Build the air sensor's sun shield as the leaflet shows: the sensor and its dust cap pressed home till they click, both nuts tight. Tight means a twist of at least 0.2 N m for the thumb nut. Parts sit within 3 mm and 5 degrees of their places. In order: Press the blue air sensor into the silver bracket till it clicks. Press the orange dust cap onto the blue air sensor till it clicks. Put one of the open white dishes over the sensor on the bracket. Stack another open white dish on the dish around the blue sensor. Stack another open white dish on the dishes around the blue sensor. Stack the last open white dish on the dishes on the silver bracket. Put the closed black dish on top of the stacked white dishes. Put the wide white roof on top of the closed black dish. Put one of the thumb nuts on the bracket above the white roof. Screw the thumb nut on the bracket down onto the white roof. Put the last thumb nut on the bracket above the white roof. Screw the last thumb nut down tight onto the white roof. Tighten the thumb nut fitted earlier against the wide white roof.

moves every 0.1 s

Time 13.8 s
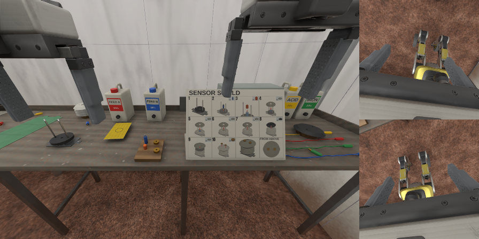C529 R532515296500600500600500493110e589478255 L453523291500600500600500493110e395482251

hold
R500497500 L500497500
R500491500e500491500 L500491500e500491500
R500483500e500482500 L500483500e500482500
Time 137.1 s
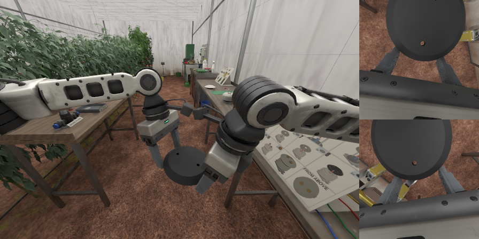C529 R516569300479597515556500583074e598530286 L492568316521597485445499417075e412522301

B499500502
B499500504
B498500507
B498500511
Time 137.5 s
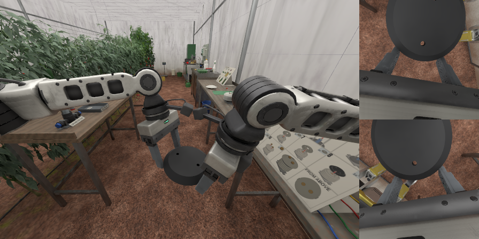C529 R516569300479597515556500583074e598530286 L492568316521597485445499417075e412522301

B497500513
B497500515
B497500516
B497500516
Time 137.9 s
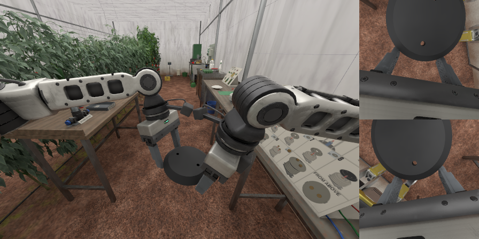C529 R516569300479597515556500583074e598530286 L492568316521597485445499417075e412522301

B497500515
B498500513
B498500511
B498500508
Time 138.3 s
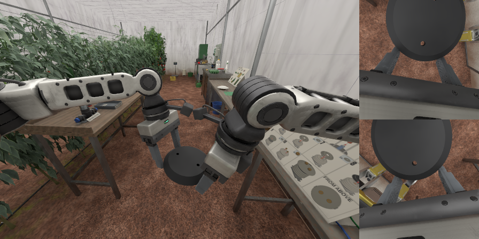C529 R516569300479597515556500583074e598530286 L492568316521597485445499417075e412522301

hold
B504500501
B516500500
B532500500
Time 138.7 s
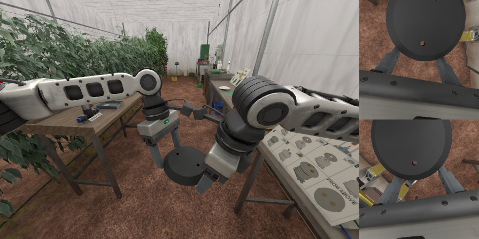C529 R516569300479597515556499583074e598530287 L492568316521597486445500417075e412522301

B546500500
B552500500
B550500500
B541500500
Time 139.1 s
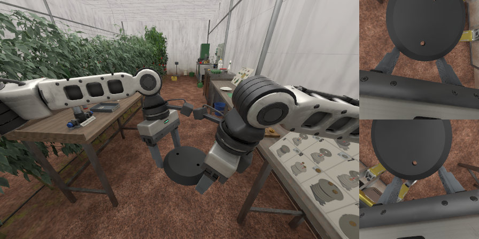C529 R516569299479597515556500583074e598530286 L492568316521597485445499417075e412522300

B527500500
B511500500
hold
B498500500
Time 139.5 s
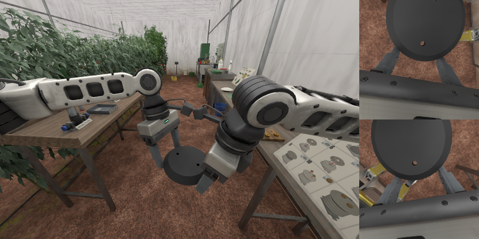C529 R516569300479597515556500583074e598530286 L492568316521597485445499417075e412522301

B500500500
B503500500
B504500500
B504500500
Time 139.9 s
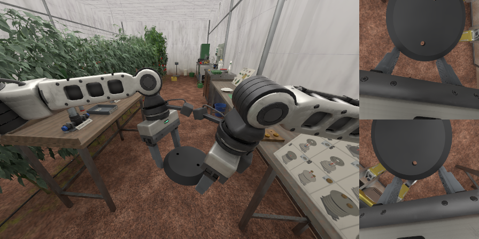C529 R516569300479597515556500583074e598530286 L492568316521597485445499417075e412522301

B504500500
B505500500
B506500500
B506500500
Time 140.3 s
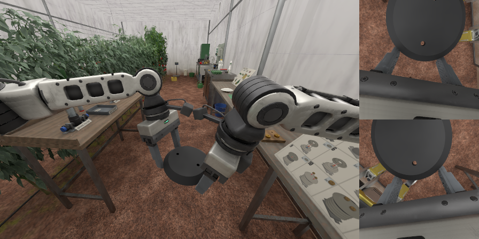C529 R516569300479597515556500583074e598530286 L492568316521597485445499417075e412522301

B506500500
B507500500
B508500500
B508500500
